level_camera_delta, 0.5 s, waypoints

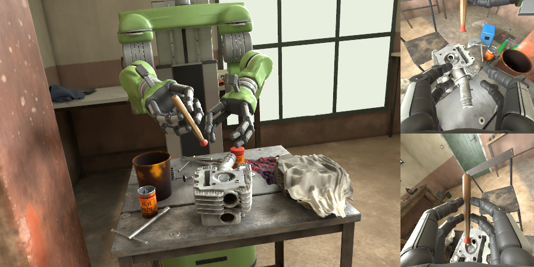R -41 148 595, 52 26 -81, -80 49 -35, 7, tips 18 -12 146, 18 11 146, -18 11 145, -18 -12 145. L 36 239 734, -47 60 -65, -84 -6 55, 56, tips 19 36 147, 18 -36 147, -18 -35 147, -18 35 147. Base. Camera 398, -3 29 96, 100 9 0

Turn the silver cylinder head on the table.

R391440486500500500493t500524487i499465478m500466478r501537476 L493508460542461483564t500534500i500465500m500464500r500535500 B500500500
